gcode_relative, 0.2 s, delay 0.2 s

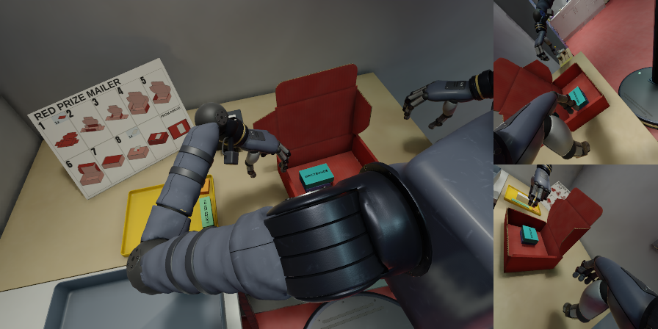R 429 -251 146, 18 18 -97, 70 66 25, 52, tips 14 14 125, 21 80 126, 4 81 125, -13 81 121, -27 83 110. L 431 188 132, 1 0 -100, 6 100 0, 64, tips 15 -8 125, 24 -87 126, 6 -87 125, -10 -40 66, -21 -39 60. Base. Camera -65 307 739, 66 -9 -75, -28 -95 -13

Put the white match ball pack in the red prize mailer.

T2 G91 G1 X5.5 Y55.1 Z0.3 A0.3 B0.1 C-0.5 S58.0
T2 M100 (thumb) 0.0 1.8 0.0
T2 M100 (index) 0.0 -3.1 -0.1
T2 M100 (middle) 0.0 -1.4 0.0
